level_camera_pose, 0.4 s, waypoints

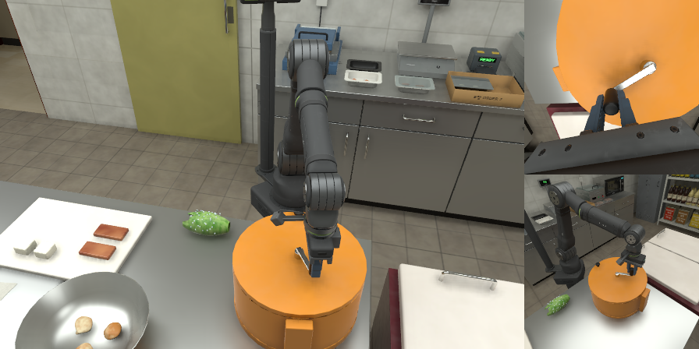R 122 725 610, 0 100 0, -1 0 100, 24. Camera 951, 0 60 80, 100 0 0
R530681403500600500499500600024

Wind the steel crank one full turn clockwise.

R519682402500600500555500584000
